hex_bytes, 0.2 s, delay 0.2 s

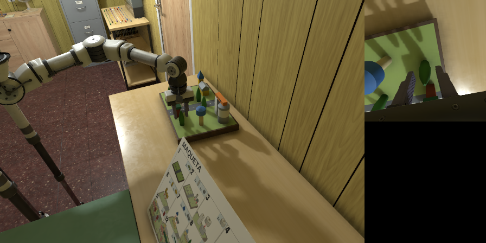R -50 598 799, 0 100 0, -96 0 -27, 39. Base. Camera 686, -5 62 78, 100 8 0

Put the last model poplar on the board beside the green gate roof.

7B19D665E8008008005A1800800800
